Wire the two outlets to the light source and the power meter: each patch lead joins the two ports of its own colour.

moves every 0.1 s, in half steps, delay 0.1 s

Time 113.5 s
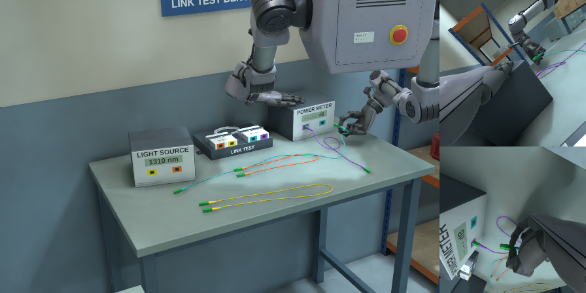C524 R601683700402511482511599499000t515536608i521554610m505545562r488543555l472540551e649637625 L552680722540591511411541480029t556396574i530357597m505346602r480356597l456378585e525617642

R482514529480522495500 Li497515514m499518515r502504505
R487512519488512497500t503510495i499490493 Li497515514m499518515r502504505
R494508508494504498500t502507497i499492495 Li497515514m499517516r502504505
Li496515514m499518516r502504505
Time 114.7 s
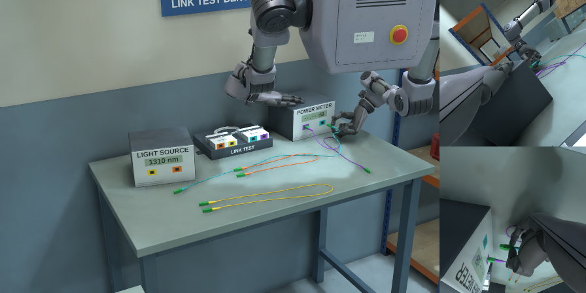C524 R596686710401513495513598484000t516535608i521554610m505545562r488543555l472540551e643635633 L552680722540591511411541480030t556396574i530357597m505346602r480355597l456378585e525617642

R482506527 Li496516514m499518516r502502503
R487504519 Li496516514m499518516r502503503
R491502511 Li497515514m499518516r502503503
R496502508500502500500 Li496515514m499518516r502508507
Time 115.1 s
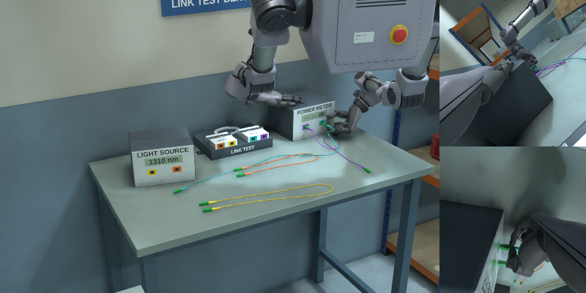C524 R593687716401513495513598484000t516535608i521554610m505545562r488543555l472540551e639632640 L552680722540591511411541480029t556396574i530357597m505347602r480355598l456378585e525617642

R496500506t503508496 Li497515514m499518515r502503502
Rt502510496i499490494 Li497515513m499517515r502503502
Rt502512494i499488492 Li497514513m499516514r501502501
Rt502514493i499487491 Li497514513m499516514r501502500
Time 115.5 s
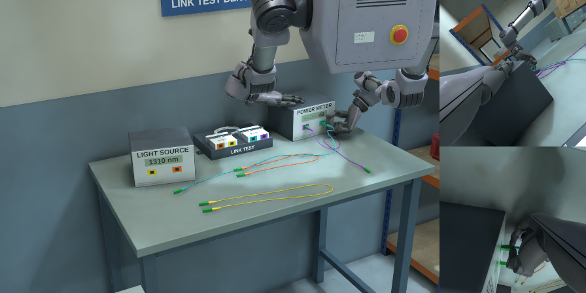C524 R593687717401513496513598484000t515535608i521554610m505545562r488543555l472540551e639632642 L552680722540591511411542480028t556396574i530358598m505348603r480356599l456378585e525617642

Rt503515493i499485490 Li497514513m499516514r501502500
R496500498t504517492i499484489 Li497514513m499516515r502503500
R500500494 Li497515513m499516515r501502501
R503500488 Li497515514m499517515r501499498
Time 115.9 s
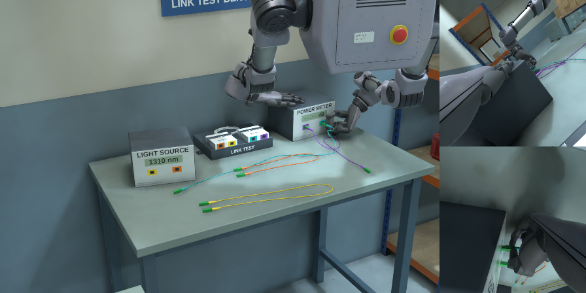C524 R593687717401513496513598484000t513536608i521554610m505545562r488543555l472540551e638632642 L552680722540591511411541480030t556396574i530357597m505346601r480356596l456378585e525617642

R509502483 Li496515514m499517516r501498498
R509502481t504511495i499488493 Li496515514m499517516r502502504
R507502488t503508497i499491495 Li496516515m499518516r501500502
Li496516515m499518517r500499500
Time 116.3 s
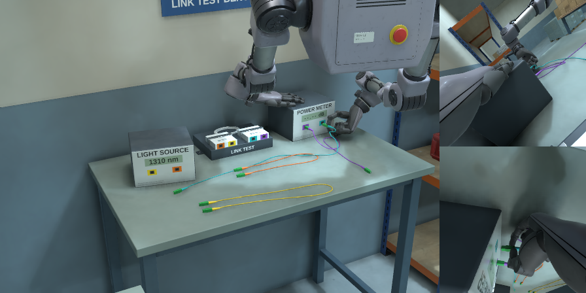C524 R594687714401513496513598484000t513536608i521554611m505545562r488543555l472540551e640633639 L552680722539591510411541480030t556396574i530356596m505346601r480355596l456378585e525617642

Ri499491494 Li496516515m499518517r500500501
Rt503509496 Li496516515m499519517r500502502
Li496516515m499519517
Li496517515m499519517r500502502
Li496517515m499519517r500502503
